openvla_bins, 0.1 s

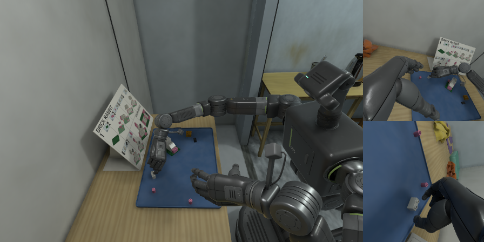R -128 217 924, -44 78 44, 28 59 -76, 25, tips 15 19 124, 15 75 125, 6 43 74, -10 40 66, -21 39 60. L 94 136 548, -4 -10 99, 99 -14 3, 96, tips 15 12 123, 21 -106 124, 4 -106 125, -13 -107 122, -28 -104 102. Camera 789, -6 -78 -62

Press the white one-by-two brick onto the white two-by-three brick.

127 130 126 128 125 125 66 128 128 128 128 128 128 128 128 128 128 128 128 128 128 128 128 128 128 128 128 128 255 128 128 128 128 128 128 128 128 128 128 128 128 128 128 128
